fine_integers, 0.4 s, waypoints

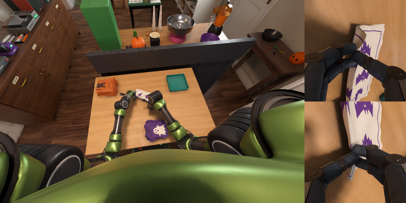R 473 -67 55, 54 -12 -83, 71 -47 53, 0, tips 0 -4 141, 12 4 143, -12 5 144. L 558 83 56, 43 -21 -87, 77 -42 48, 0, tips 0 3 141, 12 -7 144, -12 -4 144. Base. Camera 94 -9 862, 43 -6 -90, -15 -99 0
47315,-6675,5546,23295,13371,6031,0,0,-386,14051,1151,445,14346,-1152,548,14371,55812,8270,5558,23110,13799,3776,0,0,288,14068,1151,-673,14425,-1152,-420,14368,0,0,0

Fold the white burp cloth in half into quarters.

44689,-5328,2815,23468,13701,5494,0,0,1317,12968,1152,-1016,13570,-1151,-1027,13562,53208,9843,2850,23326,14050,3575,0,0,-1530,12917,1151,1067,13528,-1151,1071,13584,10,2,1
